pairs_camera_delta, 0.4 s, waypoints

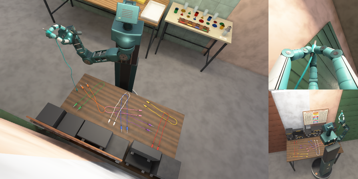R -436 -296 732, -21 21 -96, -64 -77 -3, 8, tips 0 -13 151, 9 5 151, -12 7 152. Base. Camera 1374, 11 -47 -88

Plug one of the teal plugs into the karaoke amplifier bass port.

position x=-33 y=+10 z=+48 rotation rx=-2.3 ry=+4.5 rz=+3.3 grip=-8 thumb thumb_x=-1 thumb_y=+15 thumb_z=-8 index index_x=-18 index_y=-10 index_z=-11 middle middle_x=+17 middle_y=-13 middle_z=-11 | base forward=+0 left=+0 turn_left=+0.0
